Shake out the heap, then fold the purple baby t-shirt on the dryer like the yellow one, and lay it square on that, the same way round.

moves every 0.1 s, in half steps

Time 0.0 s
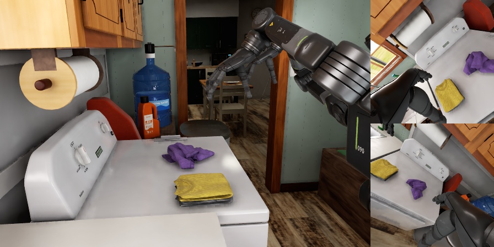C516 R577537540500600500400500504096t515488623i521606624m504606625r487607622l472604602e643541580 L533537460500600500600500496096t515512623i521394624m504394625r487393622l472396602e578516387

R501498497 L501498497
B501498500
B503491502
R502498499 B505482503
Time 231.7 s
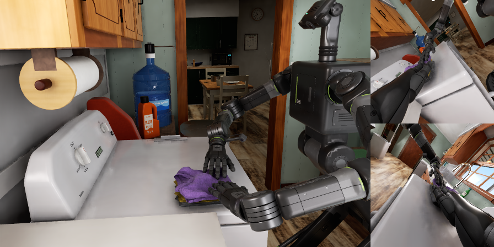C516 R529619478495591458489458410030t555603575i527643597m504654602r482645597l460624585e557579593 L532619425490590541521543412030t555396575i527357597m504346602r482355597l460377585e612565393

R500504502 L502502502r501500500
R502506500 L500506502
R502506500 L500506502
R502506502m501499500r500499501 L502506502
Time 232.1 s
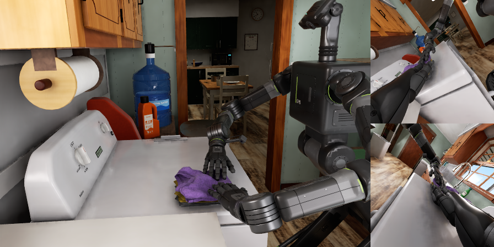C516 R529620478495591458489458410030t555603575i527643597m504654602r483645597l460624585e558580593 L532620425490590541521543412030t555396575i527357597m505346602r483355597l460377585e611565393

R502508502 L502508502
R502506502500500500500 L502506502m499501501r499501501l500500499
Rm500500501
R500500502r499498501 Ll499500499
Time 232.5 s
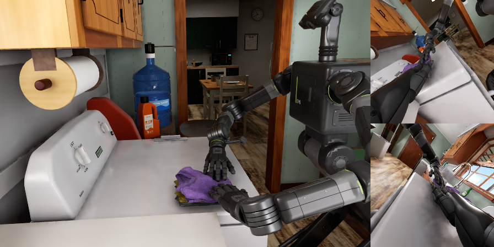C516 R529621478495591458489458410030t555603575i527644597m505654601r483645597l460624584e558580593 L532621426489590542521543412030t555396575i527356597m504347602r482355597l461378587e611566393

Rm500499502 Ll499499497
Rl499500498 Ll499501499
Ll499500498
Rr500499502l499501498 Ll499500497
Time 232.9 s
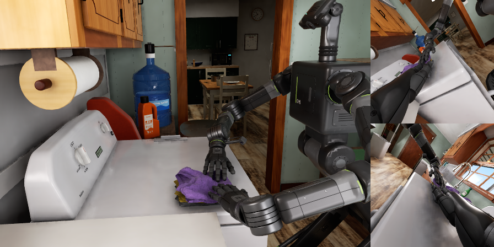C516 R529621478495591458489458410030t555603575i527644597m505653602r482644597l460623585e558580593 L532621426489590542521543412030t555396575i527356597m504347602r482355597l460379588e611566393

Rl500501497 Ll499496492
Rl500501497 Lm501500501r500501501l499496492
Rm499499501l500502496
Rl499502495 Ll500500502
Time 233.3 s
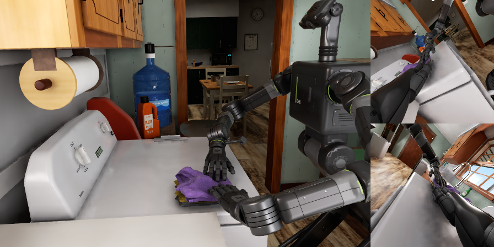C516 R529621478495591458490458410030t555603575i527644597m505653602r482644598l460623585e558580593 L532621425490590541521543412030t555396575i527356597m504346602r482355597l459374579e611566393

Rl499503493 Lm500501501l501502505
Rl499504492 Ll501503505
Rl500501498 Li501501501m500501500r500501502
Rr500500501l501497505 Ll500501502
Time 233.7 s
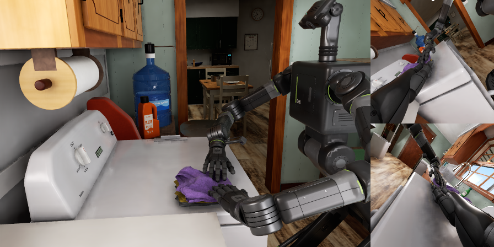C516 R529621478495591458490458410030t555603575i527644597m504653602r482644598l459627579e558580593 L532621425490590541521543412030t555396575i527357597m505347602r482355597l460377584e611566393

hold
Rr500499501
Rm500499500r500500499 Ll501501501
Rr500500499 Lr500501501
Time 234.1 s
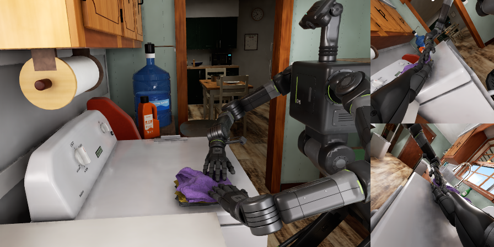C516 R529621478495591458490458410030t555603575i527644597m504653602r482645597l460623585e558580593 L532621425490590541521543412029t555396575i527357597m505347602r483355598l460377585e611566393

Rr500499500 Li500499500
R502500502m500501500 L502500502l500501500
R502502502m500500501r500499502 Lr500501500
L500502502i499500500
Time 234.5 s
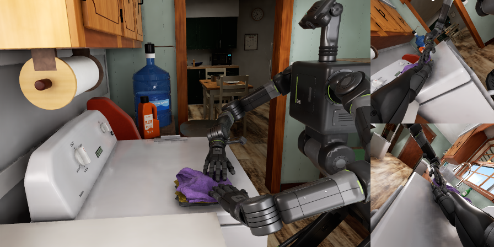C516 R529621478495591458490458410030t555603575i527644597m504654602r482645597l460623585e558580593 L532621425489590541521543412030t555396575i527356596m505347602r483356598l460378585e611566393

R500502502l500499501 L500502502i499501500m499500500
R500502502 L502502502
Lr499501501
R502502502 L502502500l500500501
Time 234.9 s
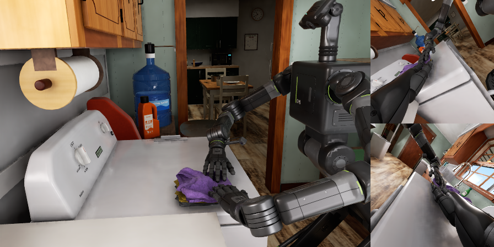C516 R529622478495591458490458410030t555603575i527644597m504654602r482645597l460623585e558581593 L532622426489590542521543412030t555396575i526356596m504347601r482355597l460377585e611566394

Rl500500501 Lm500500501
R500504502 L500502502
Rr499498501 Li500501501r500501502
Rl500500499
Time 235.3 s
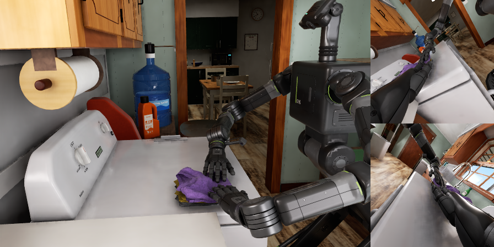C516 R529622478495590458490457410030t555603575i527644597m504654602r482645597l460623585e558581592 L532622425489590542521543412030t555396575i526357596m504346601r482354596l460377585e611567394

Li500501502m501501501
R502502502 Lr500502503l500501502
Rr500499502l500501499 Lm501501501
Rl500501498 Li501501501
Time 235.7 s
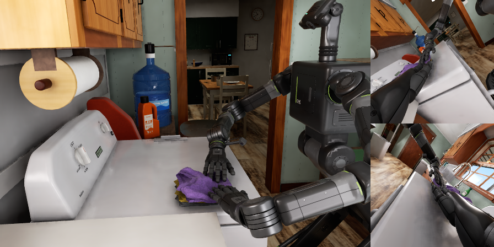C516 R529622478495590458490457410030t555603575i527644597m504654602r482645597l460623586e559581593 L532622425489590542521543412030t555396575i526357597m505346602r483355598l460377585e611567394

Rl500501498 Lm500502501r499501501l499500500
Rl500501497 Lr499502502l499500499
R502494502m500498502r500498502 L502496502m500501501r499502501
R502486502 L502486502l500500499
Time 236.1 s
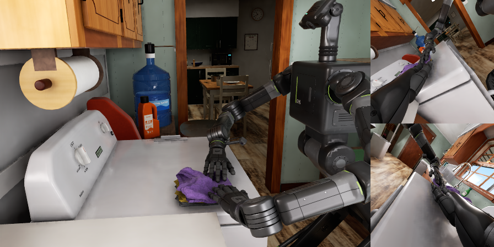C516 R529621478495590458490457410030t555603575i527644597m504653602r482644598l460622586e558581593 L532622426489590542521543412029t555396575i527357597m505347602r482356598l460378587e611566394

R500474502l499502496 L502474502l500499498e502480492
R500464502l499502495 L500462502l500499497
R498454502m500501500r500500501l499502496 L498454502i499500500m500499500r500499500l500498497
R494450502m500501499r500501499l500501499 L494450502l500498497
